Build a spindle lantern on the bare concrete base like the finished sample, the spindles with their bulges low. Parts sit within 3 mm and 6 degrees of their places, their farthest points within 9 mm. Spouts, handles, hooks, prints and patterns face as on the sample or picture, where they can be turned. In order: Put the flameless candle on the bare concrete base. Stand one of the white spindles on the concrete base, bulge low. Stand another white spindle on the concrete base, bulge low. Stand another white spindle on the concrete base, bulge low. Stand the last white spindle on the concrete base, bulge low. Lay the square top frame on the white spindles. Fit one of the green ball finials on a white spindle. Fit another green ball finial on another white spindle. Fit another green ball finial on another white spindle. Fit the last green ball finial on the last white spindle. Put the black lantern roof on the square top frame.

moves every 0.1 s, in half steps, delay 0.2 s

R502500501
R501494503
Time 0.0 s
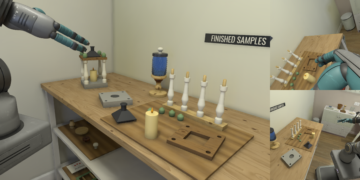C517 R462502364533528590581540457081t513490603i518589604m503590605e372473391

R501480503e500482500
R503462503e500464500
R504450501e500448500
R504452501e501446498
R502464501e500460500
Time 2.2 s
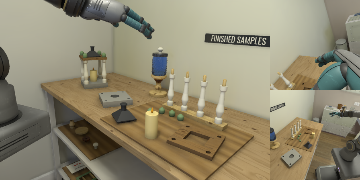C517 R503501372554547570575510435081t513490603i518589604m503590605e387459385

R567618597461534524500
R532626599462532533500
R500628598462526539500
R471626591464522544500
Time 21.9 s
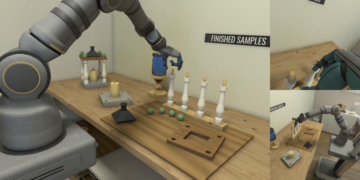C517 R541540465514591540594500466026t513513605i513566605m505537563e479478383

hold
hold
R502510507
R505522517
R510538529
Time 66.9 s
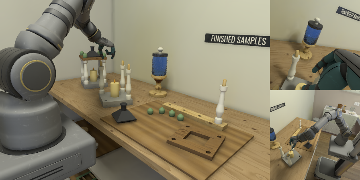C517 R471533494498592540600500504024t513514604i512564605m506537561e462474395

R615490395496530500500
R616490398496528500500
R618492399496528500500
R618494400497528501500
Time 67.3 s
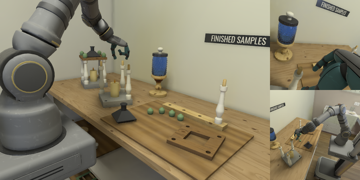C517 R489531478504592538599500489026t513513604i513566605m506537562e463468384

R619494401498528499500
R621496404498526499500
R622496404498526499500
R624498407500526500500
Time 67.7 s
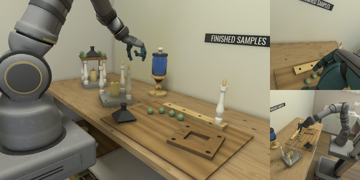C517 R507530463509593536597500475026t513513604i513566605m506537562e463464376

R626500408500526500500
R627504410503524499500
R627506410503524499500
R628508413503522499500
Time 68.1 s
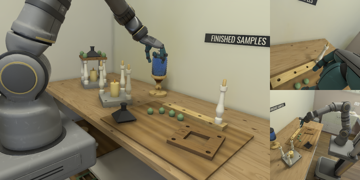C517 R526530449514593534592500462026t513513604i513566605m506537562e465464372

R629512415503522497500
R630516418503522497500
R631520420503522497500
R630524424503522497500
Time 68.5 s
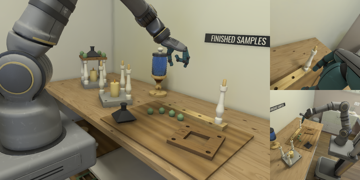C517 R546532437519592534587500451026t513513604i513566605m506537562e471467370

R628530430503522497500
R619536442503520497500
R596534459503516497500
R570530472501512496500
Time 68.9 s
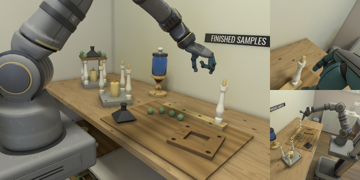C517 R567535426523591533581501441026t513513604i513566605m506537562e481474370

R542518485
hold
hold
hold
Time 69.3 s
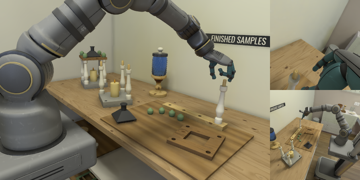C517 R578540421526591532577500436026t513513604i513566605m506537562e486479371

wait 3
R498500499
hold
R497500501
hold
R500500500
hold
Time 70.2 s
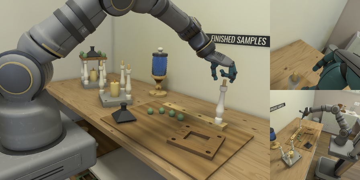C517 R578540421527591532577500436026t513513604i513566605m506537562e486479371

hold
R506512507
R512524515
R520540527502500501500
R524550532
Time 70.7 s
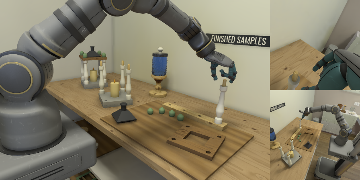C517 R578541422527591532577500436026t513513604i513566605m506537562e487481372

R524548528
R518536521
R510522512
hold
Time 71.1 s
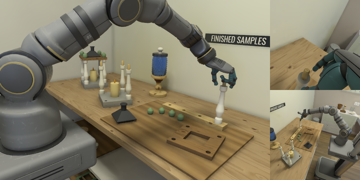C517 R582548426527591533577501436026t513513604i513566605m506537562e491487375

hold
hold
hold
Rt500503500i500497500
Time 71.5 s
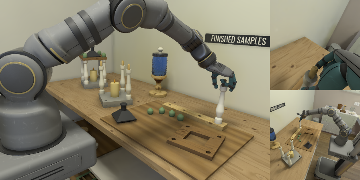C517 R582550427527591533577501436026t513513604i513566605m506537562e491488376

Rt500509500i500492500
Rt500507500
Rt500505499i500496499m500500499
Rt500501500i500499500m499500500
Rt500503500i500496500
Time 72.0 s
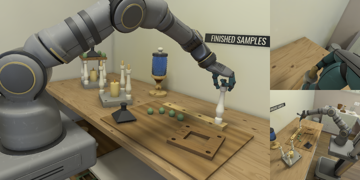C517 R582550427527591533577501436015t513520604i513558605m506537562e491488376

Ri500497501m500500501
Rt500504500i500496500
Rt500502500i500498500
Rt501505498i501494498m500500499
Rt501509497i502490497m500500497
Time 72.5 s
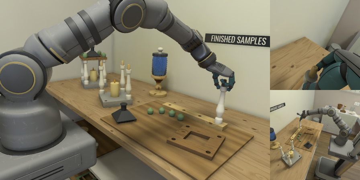C517 R582550427527591533577501436013t513522605i513557606m505537563e491488376

Rt501510497
R500498500t501511498i501490498m500500497
R500492500m500500497
R502484501
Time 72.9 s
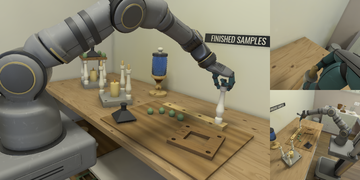C517 R582550427527591533577501436012t513522604i514556605m505537560e491488376

R501468498i501490497m500500497
R501458498
R501454498
R500458500m500500498
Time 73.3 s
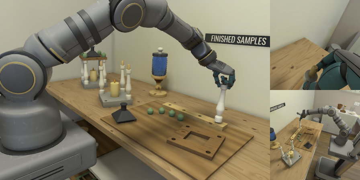C517 R583546427527591533577501436011t513523604i513556605m506537556e491487376

R500470500
hold
R500494500m500501498
hold
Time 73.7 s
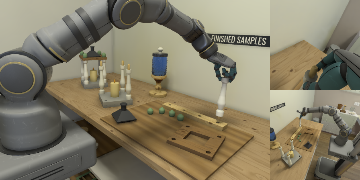C517 R582541427527591533577501436011t513523604i513556605m506537555e490486376

hold
R486494508500496500500
R470488517500492500500
R439478533500486500500
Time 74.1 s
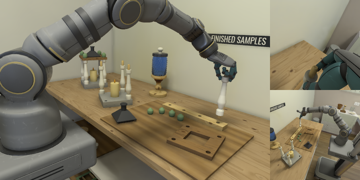C517 R582541427527591533577501436012t513523604i513556605m506538553e490486376

R413474547498482499500
R387474559497478501500
R374476565497476501500
R364480567499474504500
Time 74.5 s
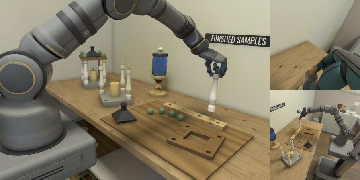C517 R571538434524591535582500443012t513523604i513556605m506538553e484479374

R363484567499472504500
R361488566499472502500
R360492563497472501500
R358494563497472501500
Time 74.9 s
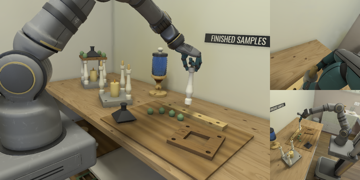C517 R550535444518591537589500455012t513523604i513556605m506538553e475470373

R358498561499470502500
R358502561499470502500
R359504559499470502500
R360506562500470500500
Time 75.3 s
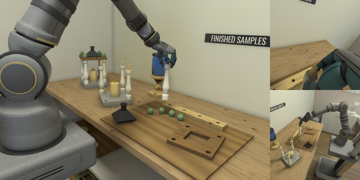C517 R527534453512591539595500469012t513523604i513556605m506538553e466465373

R360508562500470500500
R361510564502468501500e479494511
R361510564502468501500
R363512565501466503500
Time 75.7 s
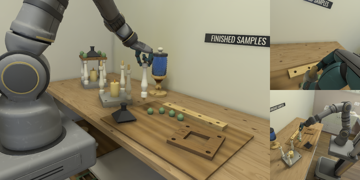C517 R505536463506591540599500485012t513523604i513556605m506538553e460463375

R365512566502468501500
R371514561502468501500
R383514557502472501500
R402516547502474501500
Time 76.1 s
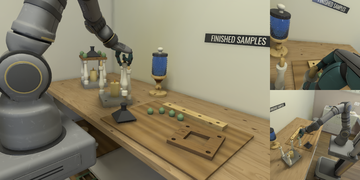C517 R484538473499591541600500502012t513523604i513556605m506538553e459464378

R422514539502480501500
R442514530502484501500
R458512521502488501500
R474510514
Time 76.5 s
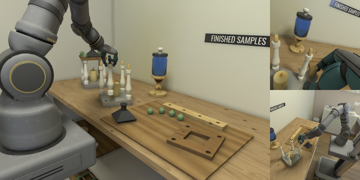C517 R470540479494591542599500514012t513523604i513556605m506538553e459466383

R485508507
R492504504499498502500
hold
hold
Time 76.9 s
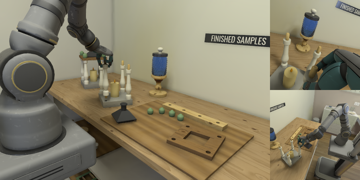C517 R466542481493591542598500517012t513523604i513556605m506538553e460467385

hold
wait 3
R505498498
hold
hold
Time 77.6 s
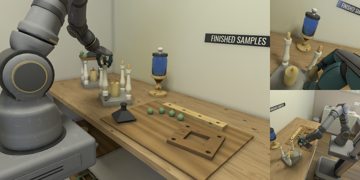C517 R466542481492591541598501518012t513523604i513556605m506538553e460467385

hold
hold
R500508500501500498500
R500516500503500499500
R500522500t500510497
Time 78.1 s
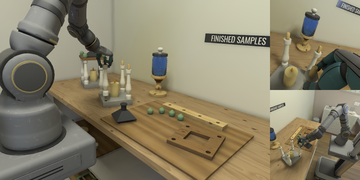C517 R466542481492591541598501518012t513523604i513556605m506538553e460467385

R500524500
R501518498
R503514499
hold
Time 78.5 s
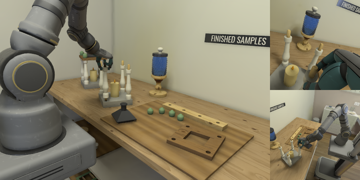C517 R466545481492590542598500518012t512523604i513556605m506538553e460468387

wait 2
R501500498t500508498i501493498
R500498500t500503500i500497500
R500494500t500499500i500501500
R502490501t500498500i500501500
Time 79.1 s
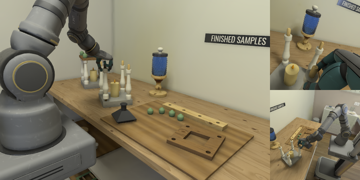C517 R466546481492590542598500518012t512522604i513556605m506538553e460468387

R503482499t500498500i500502500
R504474500t500498500
R504472500
R504474500
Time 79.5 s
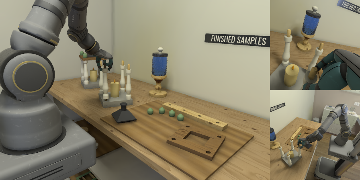C517 R466544481492590542598500518016t512520604i513558605m506538553e460467386

Ri500501500m500499502
Rm500499505
Rm500498506
Rm500499506
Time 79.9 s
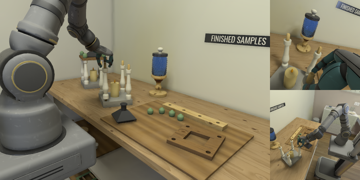C517 R466541481492590542598500518017t512519604i513559605m506537555e459466385

Rm500500505
hold
Rt501503500i500496500
Rt501505500i500494500
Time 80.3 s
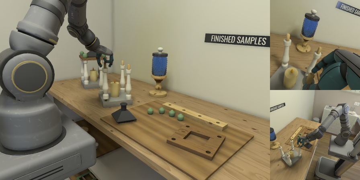C517 R466541481492590542598500518016t512519604i513560605m506536561e459466385

R502502501
Rt500504500i500494500
R503504499t500503500i501495500
R503504499500498500500t500503500
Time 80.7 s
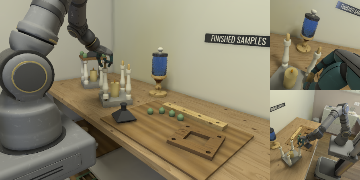C517 R466541481492590542598500518009t513524604i513554606m506536562e459466385

R501504498t500504500i500498500
R501508498t500502500i500496499
R501512498i500496499m500500499
R500522500m500500498
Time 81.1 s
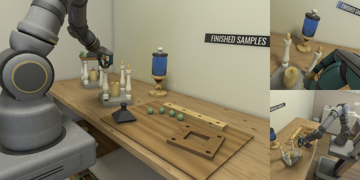C517 R466542481492590542598500518004t513527604i513551606m506536562e460467385

R500530500
R500536500m500500498
R500538500
R502532501
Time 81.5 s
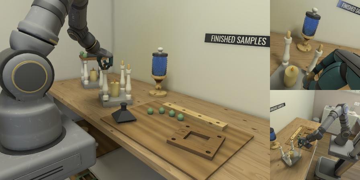C517 R466545481492590543598500518005t514525605i513549605m506536560e460467386

R501524498
R500514500
R499502502
R499496502
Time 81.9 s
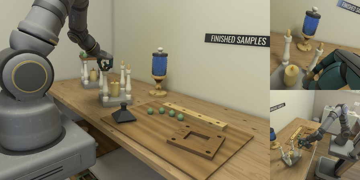C517 R466546481493590543598499518005t514525605i514548605m506536559e460468387

R499492502
R500492500
hold
hold
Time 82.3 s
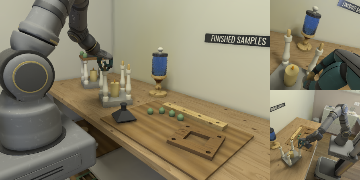C517 R466545481492590542598500518005t513525605i513549605m506536559e460468386

Rt500503499i501497499
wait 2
R503496499t500501500i500499500
R503492499t500500501i499500500
R503484499t500499500i499501500
R501476496t500498500i499502500
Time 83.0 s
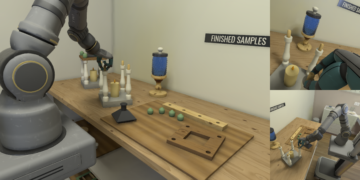C517 R466545481492590542598500518004t513526604i514548605m506536559e460467386

R502468494t500497500i500503500
R501462492t500497500i500504500
R503464492t500492500i500510500m500500501
R503472492t500489499i499514500m500500502
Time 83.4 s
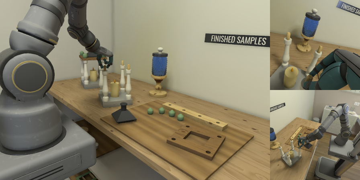C517 R466541481492590542598500518007t513524605i513550605m506536559e459466384

R502482494t500491499
Rt500495500i500508500m500500502
hold
hold
